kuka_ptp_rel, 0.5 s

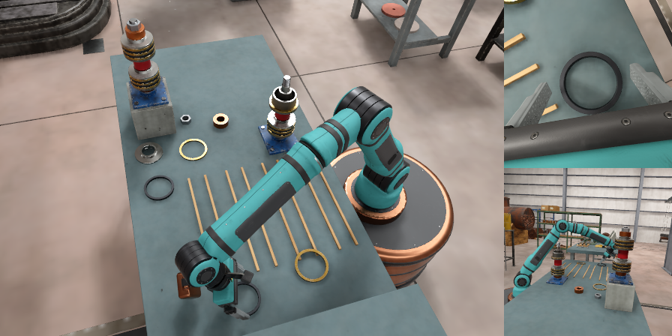R joints -23 29 82 18 93 35, 749 362 41, -48 13 -87, 26 96 0, 110. Camera 890 746 1111, -22 -58 -79, -95 30 4

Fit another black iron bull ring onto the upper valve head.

PTP_REL {A1 0.04, A2 0.61, A3 1.15, A4 -0.15, A5 -1.55, A6 -0.77}
